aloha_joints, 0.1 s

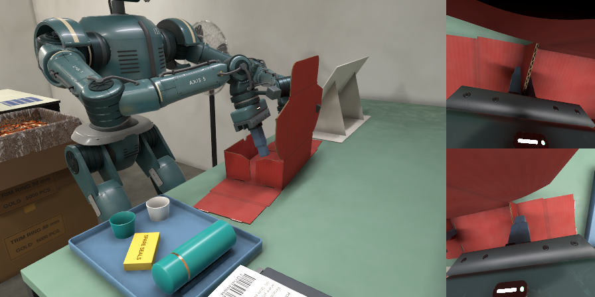R joints 73 15 -73 83 56 -87 56, 558 -20 110, 34 6 -94, 13 -99 -2, 0. L joints 57 46 -67 93 60 -82 47, 519 248 17, 20 1 -98, 6 -100 0, 2. Torso joints 331. Base. Camera 933 -671 401, -57 74 -35, 80 60 -3
[1.001, 0.794, -1.171, 1.625, 1.041, -1.430, 0.818, 0.02, 1.266, 0.266, -1.277, 1.453, 0.972, -1.524, 0.972, 0.00, 0.331, 0.000, 0.000, 0.000]

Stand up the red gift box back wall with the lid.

[0.988, 0.783, -1.182, 1.601, 1.037, -1.412, 0.803, 0.00, 1.245, 0.382, -1.241, 1.488, 1.048, -1.538, 0.888, 0.01, 0.331, 0.000, 0.000, 0.000]
